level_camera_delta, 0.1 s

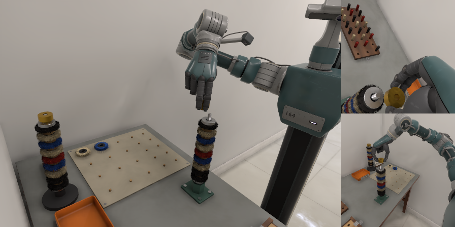R 107 222 552, 1 100 0, -26 1 -97, 26, tips 15 25 124, 24 66 126, 6 66 125, -10 43 56, -22 42 51. Base. Camera 535, 3 43 90, 100 -8 0

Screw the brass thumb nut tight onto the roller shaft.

R515501496500500500485t502516496i499491498m500493498r500500500l500500500 B500500500
